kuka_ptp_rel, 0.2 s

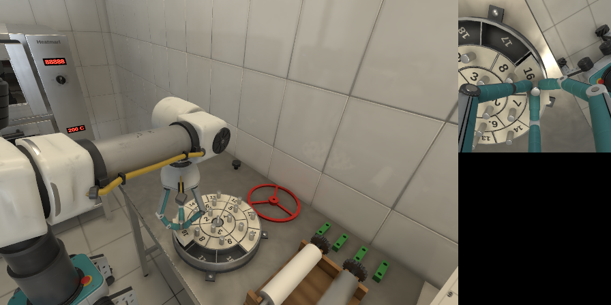R joints 74 114 -80 117 -84 80 73, 262 -505 87, 2 5 -100, -34 94 4, 9, tips 0 -10 199, 11 6 199, -9 5 199. Torso joints 370. Base. Camera 6 -819 543, 70 50 -51, 61 -79 7

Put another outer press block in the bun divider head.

PTP_REL {A1 -0.15, A2 0.02, A3 -0.20, A4 0.11, A5 -0.28, A6 -0.44, A7 0.49}
GRIP(0.0)
